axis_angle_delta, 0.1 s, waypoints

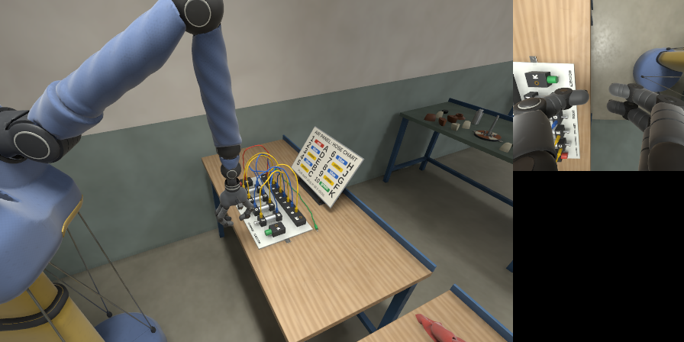R 158 -751 1056, -2 0 -100, -32 95 1, 29, tips 0 -26 158, 15 25 160, -15 25 160. Base. Camera -621 -824 1847, 82 -2 -57, -4 -100 -2

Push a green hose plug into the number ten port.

position: 0.0 0.1 0.0; gripper: 2.9; thumb: 0.0 -0.1 0.0; index: 0.0 0.0 0.0; middle: 0.0 -0.1 0.0
base: 0.2 -0.9 0.0
